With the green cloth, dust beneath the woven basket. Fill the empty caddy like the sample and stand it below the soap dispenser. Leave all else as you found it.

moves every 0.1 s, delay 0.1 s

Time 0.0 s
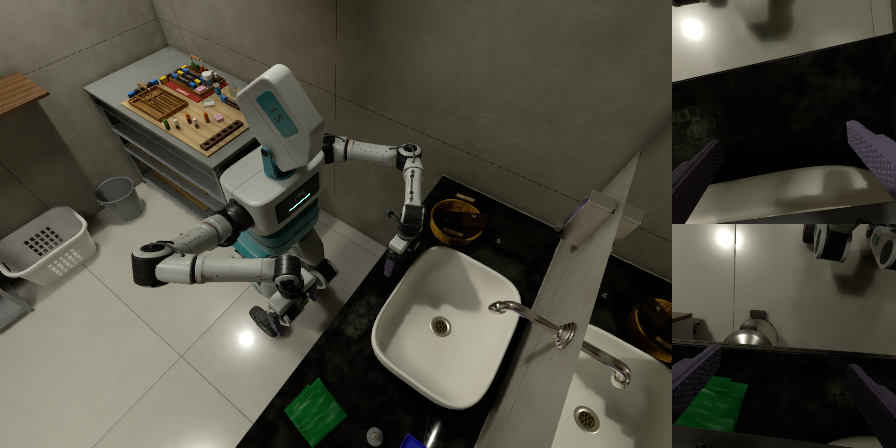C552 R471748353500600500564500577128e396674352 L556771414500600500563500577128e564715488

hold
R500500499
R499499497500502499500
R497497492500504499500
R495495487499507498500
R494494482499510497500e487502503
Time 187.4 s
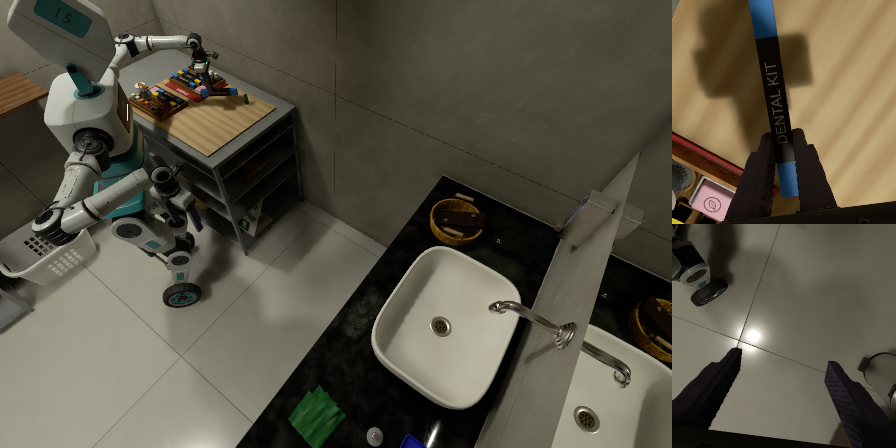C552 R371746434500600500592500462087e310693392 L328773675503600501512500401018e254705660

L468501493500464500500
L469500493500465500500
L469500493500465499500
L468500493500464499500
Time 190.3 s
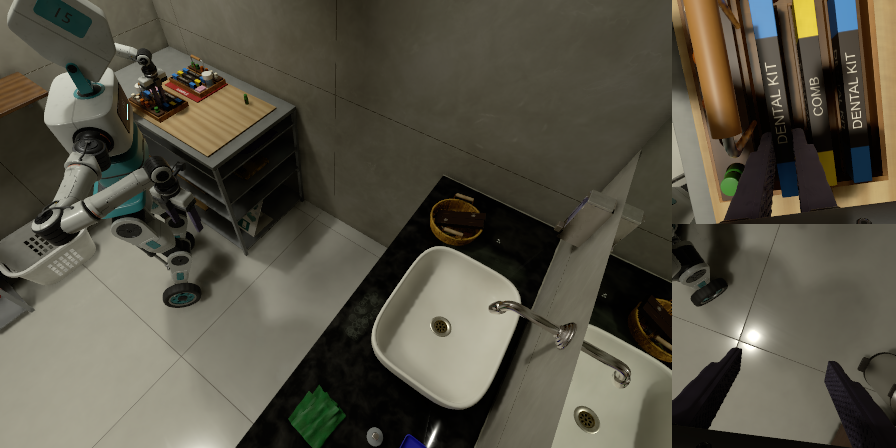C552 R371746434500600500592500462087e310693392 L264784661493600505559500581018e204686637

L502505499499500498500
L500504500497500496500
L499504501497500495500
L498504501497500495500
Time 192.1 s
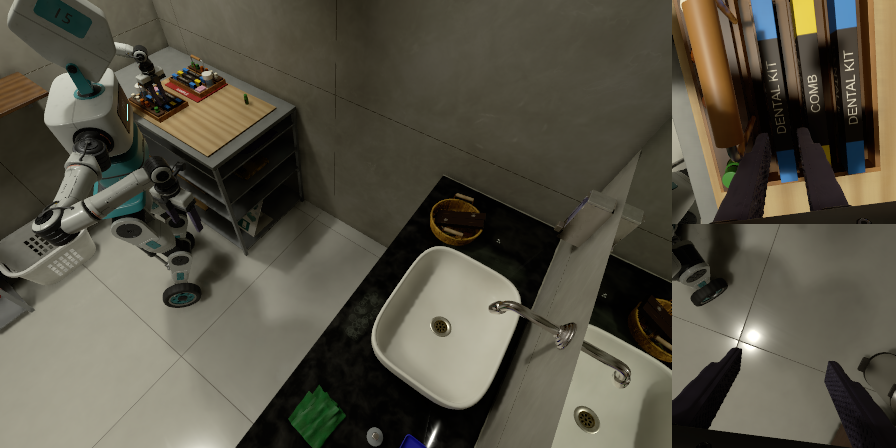C552 R371746434500600500592500462087e310693392 L266779661501600500558500581028e200686634

L547472508499494498503e526512528
L558486510498492498500e540516537
L561496511498491498505e547518537
L562500511499491497500
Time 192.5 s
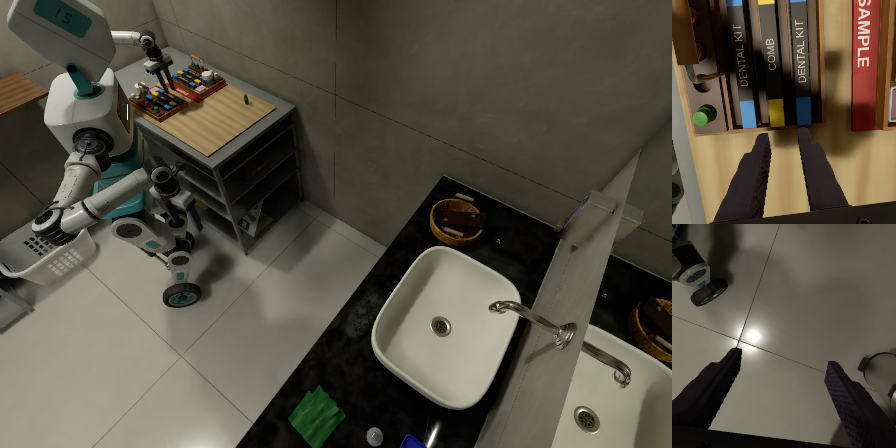C552 R371746434500600500592500462087e310693392 L284766665503600499551500586028e211690644

L562500511499492497500
L561501511499492497500
L561501511500491497503
L561500511500491497500
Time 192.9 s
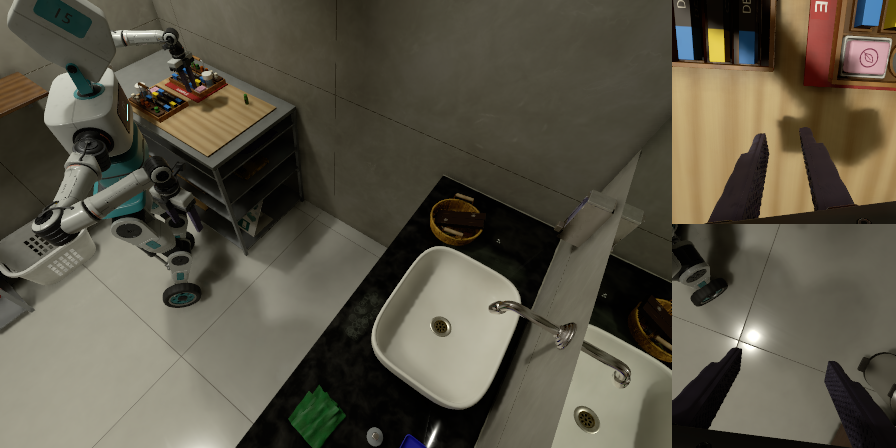C552 R371746434500600500592500462087e310693392 L311766669507600496539501592033e234698656

L562500511500492497500
L561500512500492497500e556510503
L561500512501491496503e556506499
L561500513501491496500e556504494
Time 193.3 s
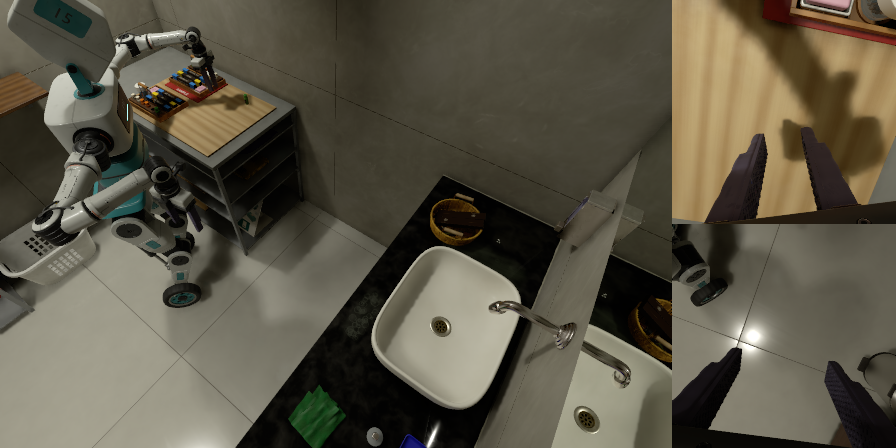C552 R371746434500600500592500462087e310693392 L338766674510599496527501596036e259705660

L561501512501491496500
L558506512501492497500
L552512512501493497500
L532516508
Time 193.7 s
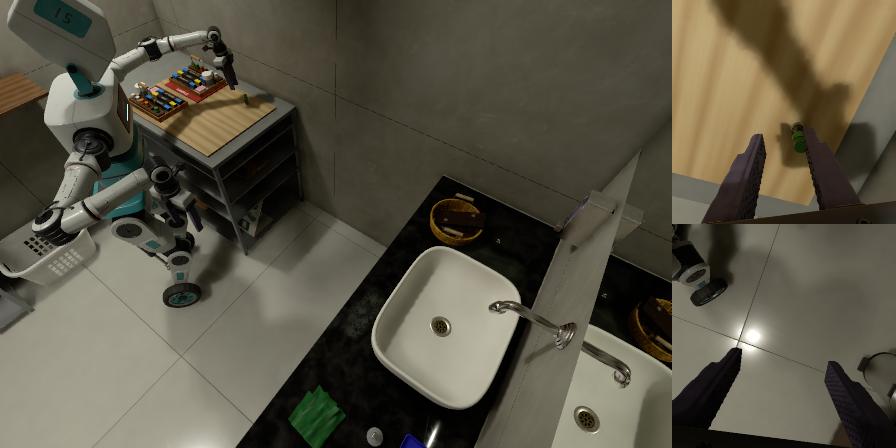C552 R371746434500600500592500462087e310693392 L365767678515599497514501599039e285707654

L512517505502498498500
L501511504
hold
hold
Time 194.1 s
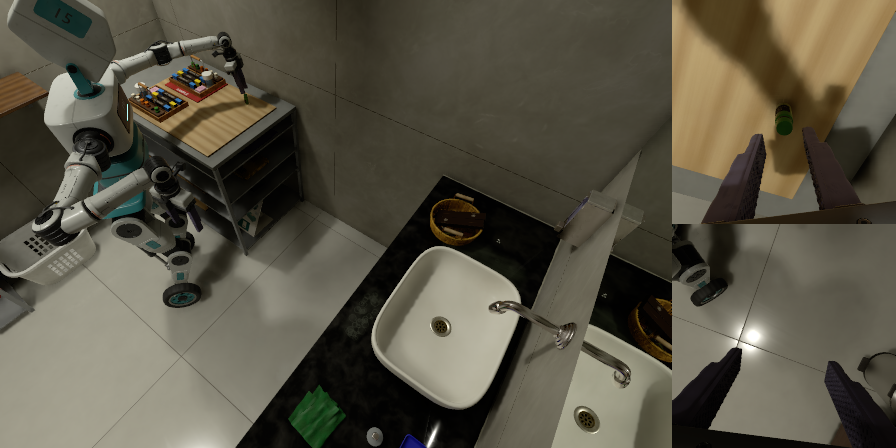C552 R371746434500600500592500462087e310693392 L373773680517599498510500600039e293709650

hold
hold
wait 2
L500500501
hold
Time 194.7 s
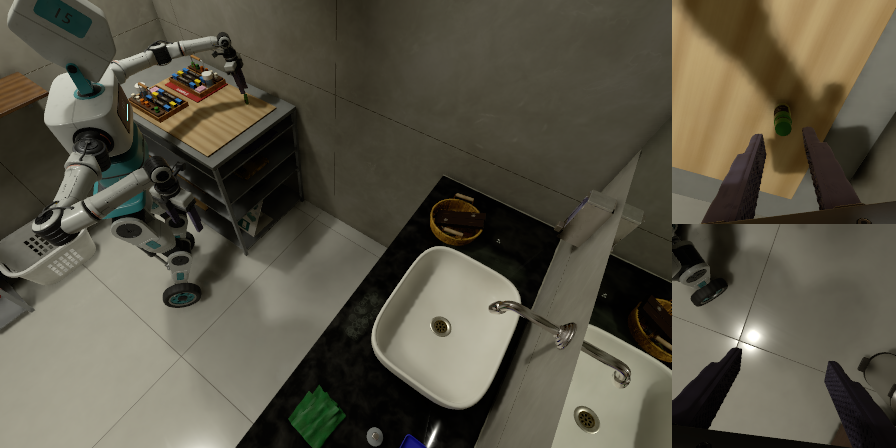C552 R371746434500600500592500461087e310693392 L373773680517598499510499600039e293709650

hold
hold
L500508499
L501517499
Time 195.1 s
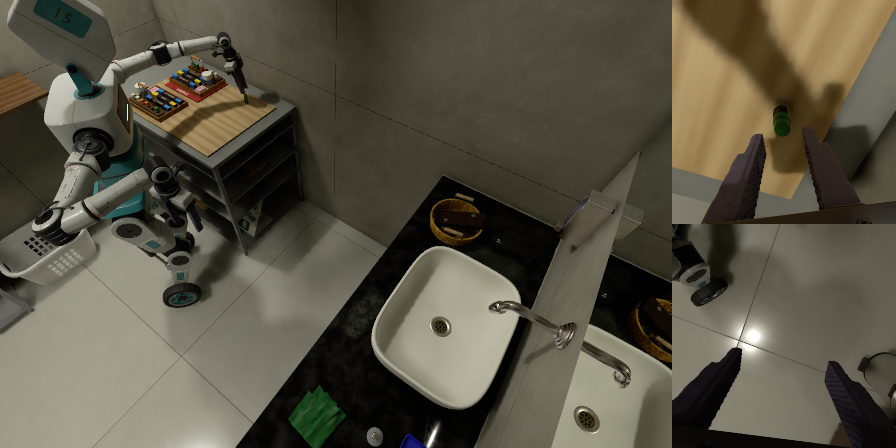C552 R371746434500600500592500462087e310693392 L373774681517598499510499600039e293709650

L501521500
L500520500
L500512500499500500500
hold
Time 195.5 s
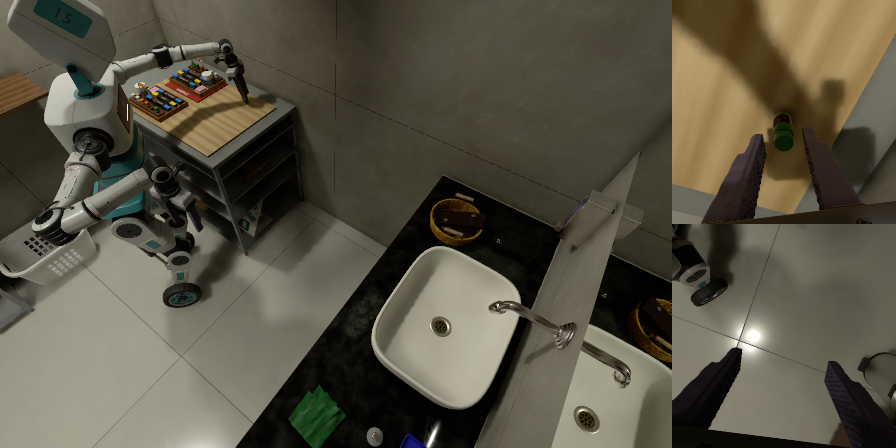C552 R371746434500600500592500462087e310693392 L373782680517599499510500600039e294712650

hold
L500499500501500500477
hold
hold
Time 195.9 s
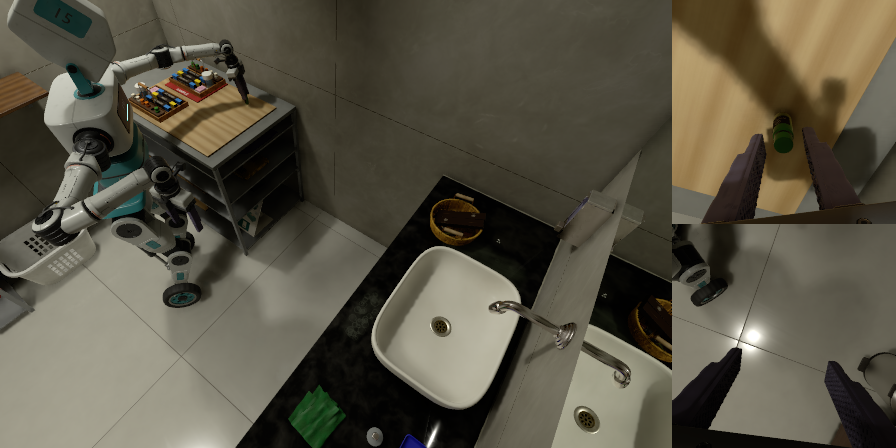C552 R371746434500600500592500462087e310693392 L374782681517598499510500600039e294712649

hold
hold
hold
hold
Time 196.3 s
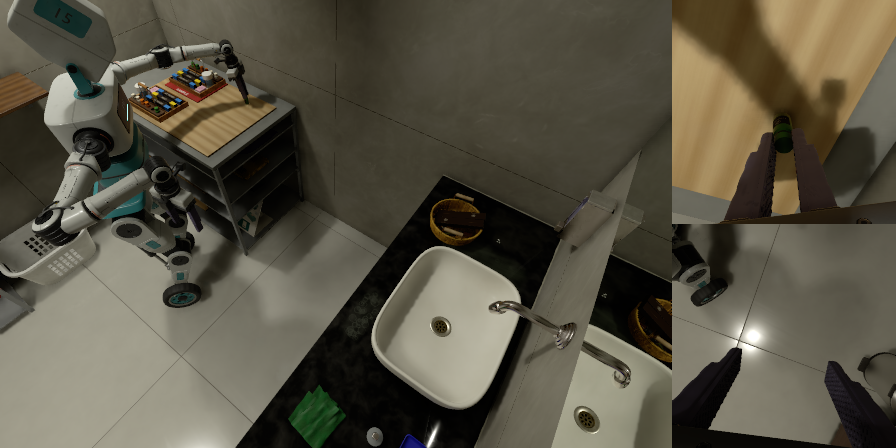C552 R371746434500600500592500462087e310693392 L374782681517598499510500600018e294712649

hold
L500493500
L500483500
L500467500
L499454499499501500500
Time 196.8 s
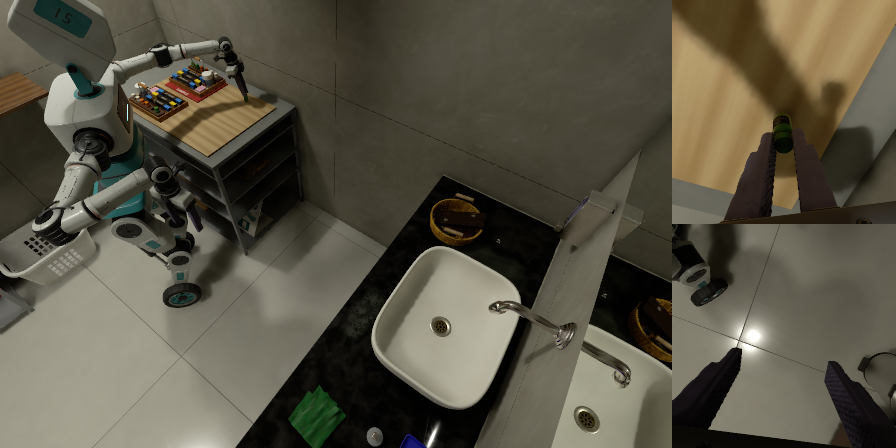C552 R371746434500600500592500461087e310693392 L373777681517599499510500600018e294711650

L494448497499503500500
L485452496500506501500
L467469492500512501500
L452488488500518500500
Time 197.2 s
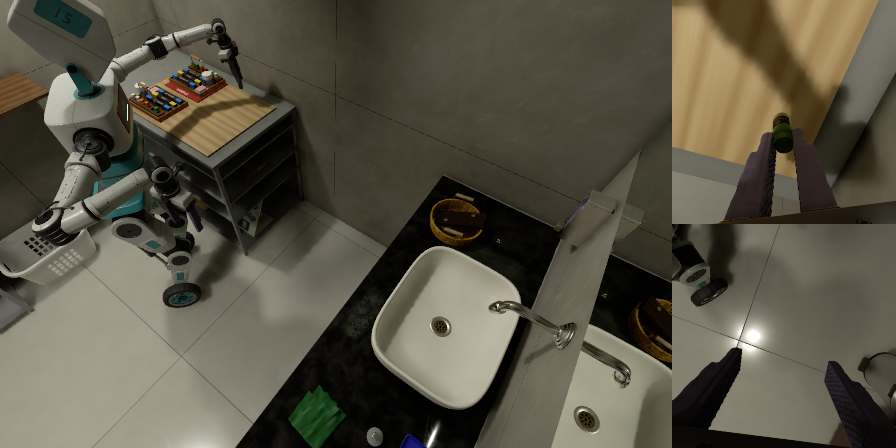C552 R371746434500600500592500461087e310693392 L369756679517599497517500599018e290703652

L444498487500521500500
L442500485499522500500
L443501485499522501500
L443501485499522501500
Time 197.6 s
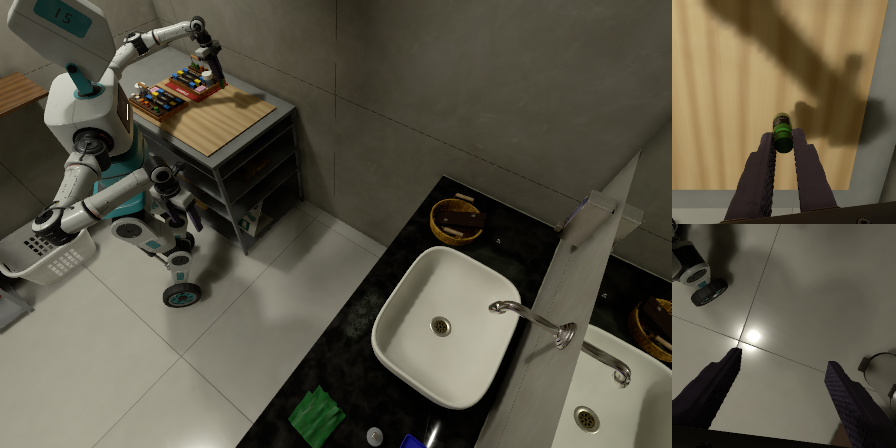C552 R371746434500600500592500462087e310693392 L344754673516598493546499589018e266703659

L443501485499522501500
L442501485499522501500
L443501486499522501500
L443501486499522501500
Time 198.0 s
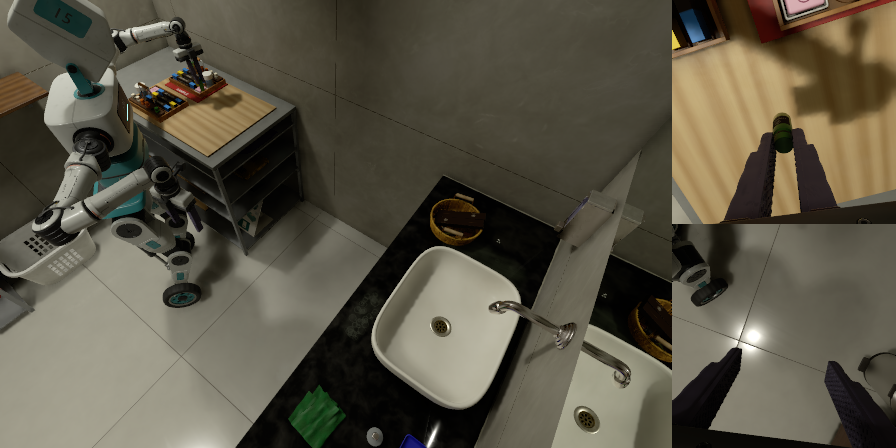C552 R371746434500600500592500462087e310693392 L319754667512599489572499569018e242700658

L443501486499522501500
L442501486499522500500e454487478
L442500486499522500500e455490474
L443500486499522501500e458492472
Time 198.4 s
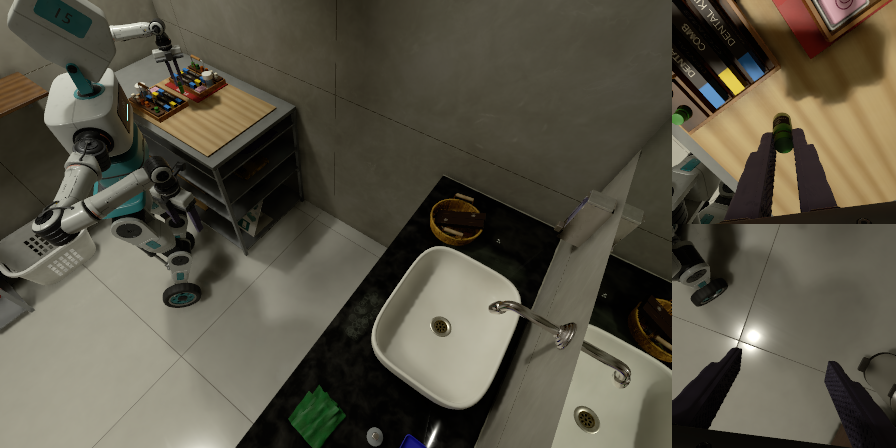C552 R371746434500600500592500462087e310693392 L294755661508599485591499541018e220694650

L443500486499522501500e461492469
L443500486499521501500e462492465
L443501487500521501500e464496462
L446506488500520501500
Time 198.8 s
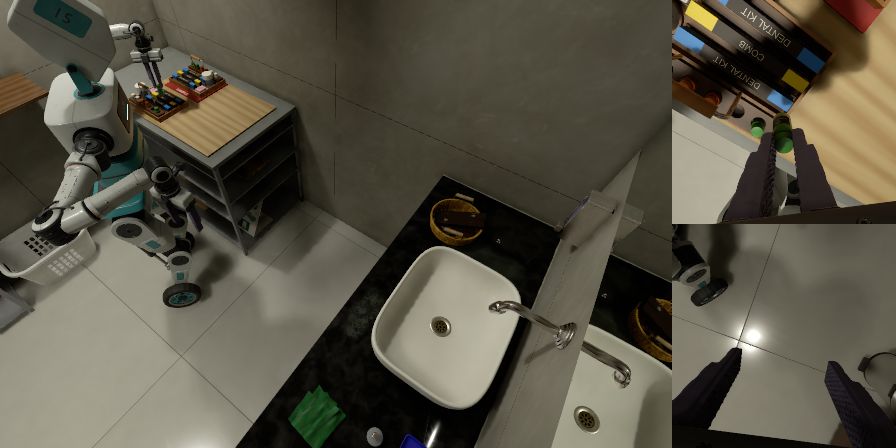C552 R371746434500600500592500462087e310693392 L269755655502599483599500510018e202690636

L461521491499515501500
L478535495499509500500
L490533499500504500500e498503496
L497522500e501503501
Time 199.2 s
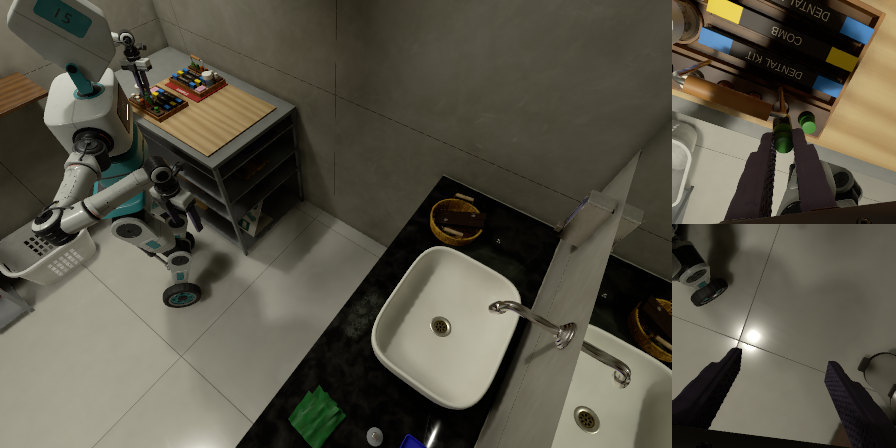C552 R371746434500600500592500462087e310693392 L254765651499598483600500490018e192690624

L500510500e500502501
hold
hold
hold
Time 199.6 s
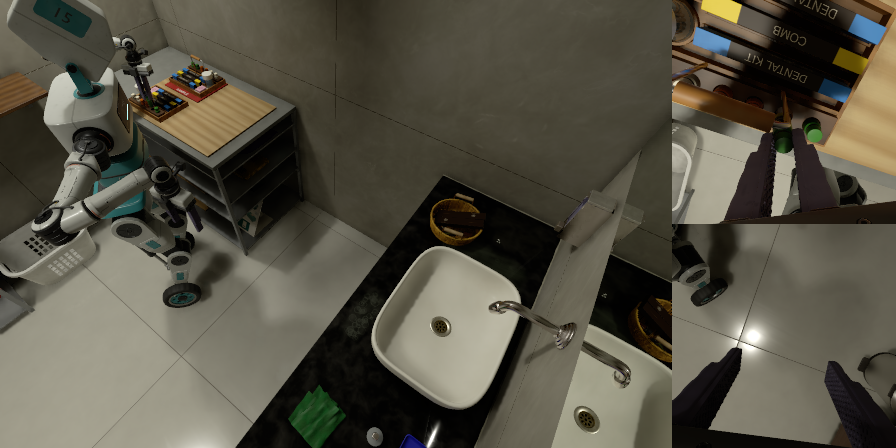C552 R371746434500600500592500462087e310693392 L254769651499599483600500490018e192691624

hold
hold
hold
L501500500
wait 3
L500503500
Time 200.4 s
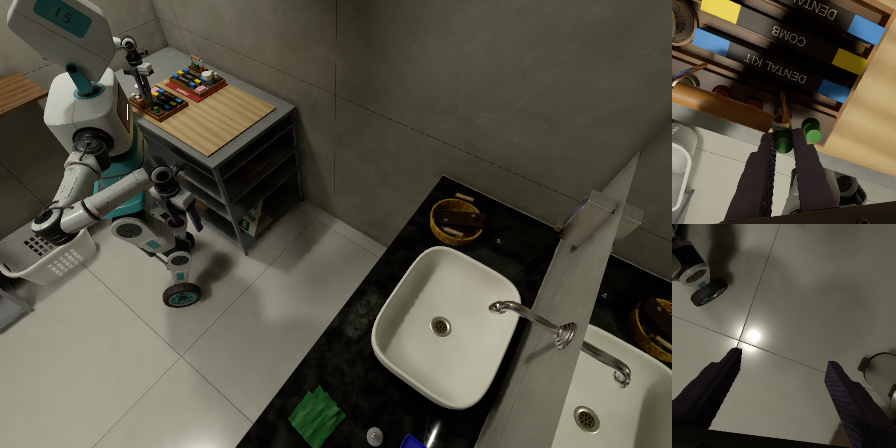C552 R371746434500600500592500462087e310693392 L254769652498599483600500490018e192691624

L500506500
L500509500
L500510500
L500513500
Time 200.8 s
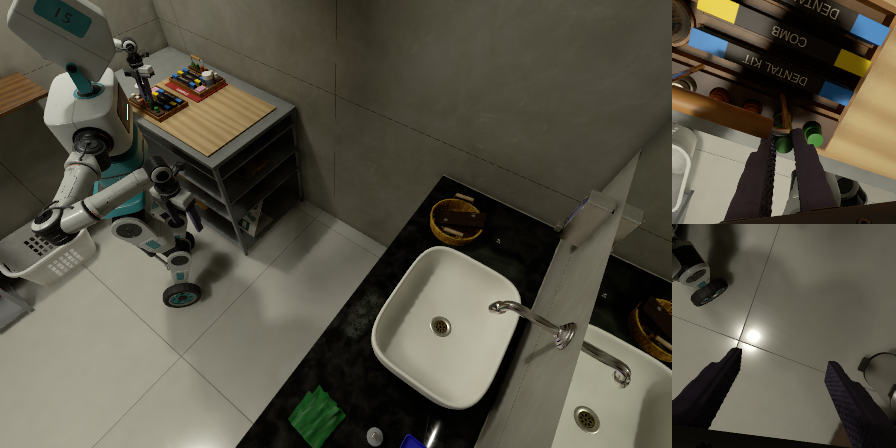C552 R371746434500600500592500462087e310693392 L254772651498599483600500490018e192691624

L500516500
L500517500
L500516500e503504504
L500510500e501504502
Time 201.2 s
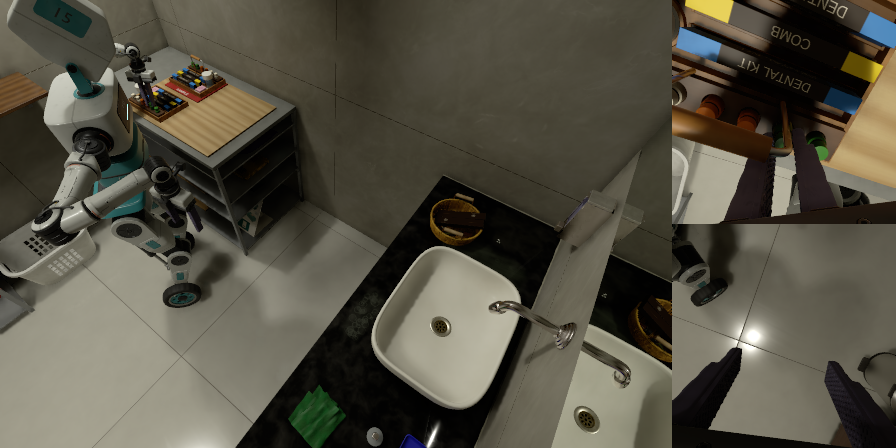C552 R371746434500600500592500462087e310693392 L254779651498599483600500490018e193691626

L500503500500501500500e499502500
L500500500
hold
L500500500500500500512
hold
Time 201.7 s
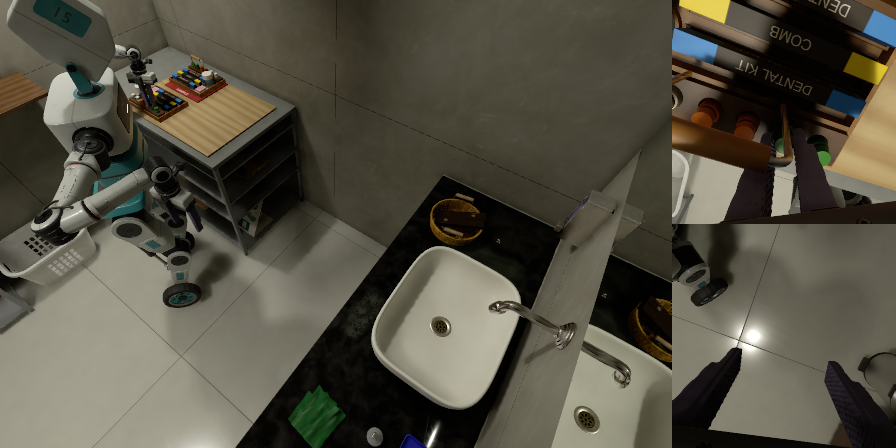C552 R371746434500600500592500462087e310693392 L254781652498599483599500489018e194692626

hold
hold
hold
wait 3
L500493500
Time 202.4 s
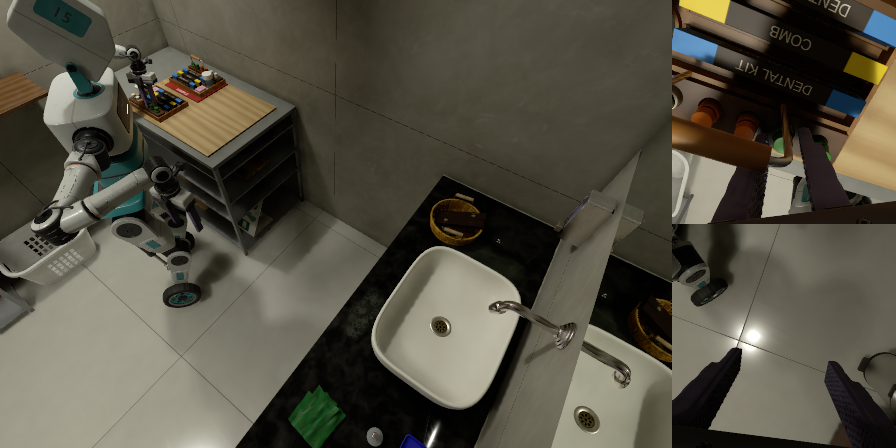C552 R371746434500600500592500462087e310693392 L254781651498599483599500489030e194692626

L500484500
L500470499
L500458499e497496493
L500453500e498497495
